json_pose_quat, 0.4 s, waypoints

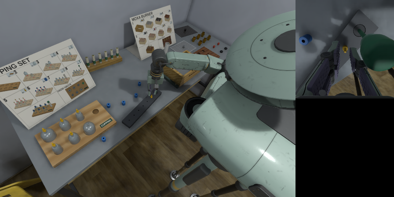R 538 -90 891, 0 0 -100, -66 -75 0, 19. Base. Camera 164 408 1610, 39 -48 -79, -68 -73 11
{"arm": {"position": [0.538, -0.090, 0.891], "rotation": [0.001, 0.935, -0.354, 0.000], "gripper": 0.019}, "base": [0.000, 0.000, 0.000]}

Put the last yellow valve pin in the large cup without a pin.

{"arm": {"position": [0.538, -0.091, 0.868], "rotation": [0.002, 0.935, -0.354, 0.001]}}
